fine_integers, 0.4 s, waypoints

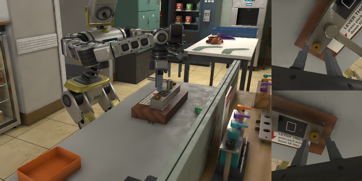R 542 -173 141, 1 -1 -100, 67 -74 1, 38. L 506 23 142, 1 0 -100, -86 -51 -1, 38. Base. Camera 1082 -1039 493, -57 75 -34, 79 61 0
54163,-17316,14135,29264,11195,49,3819,50596,2336,14235,-27238,15541,-43,3768,0,0,0

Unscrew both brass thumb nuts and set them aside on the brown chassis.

53921,-16785,10233,29967,9456,11,3819,50363,2771,10185,-26261,17138,-46,3768,-20,1,0
